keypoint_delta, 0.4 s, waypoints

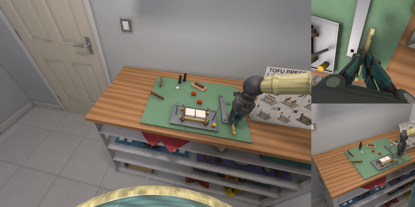R 419 592 479, 0 100 1, 97 0 -24, 8. Base. Camera 640, 0 70 72, 100 0 0

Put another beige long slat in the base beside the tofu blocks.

R481429500509499501492499500 B500500500
